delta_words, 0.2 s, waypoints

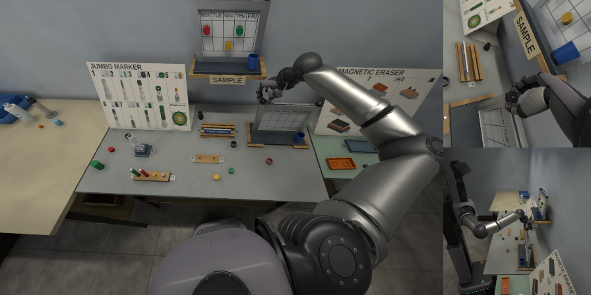R 166 406 460, 1 100 -2, -54 2 84, 19, tips 12 23 104, 20 55 105, 5 54 105, -8 34 49. Base. Head -12 59. Camera 1412, 0 86 52, 100 0 0

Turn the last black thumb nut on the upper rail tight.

R left 2 up 1 tipaway 1 cw 35 close 15t503513497i499493498m500493498r500500499 B500500500
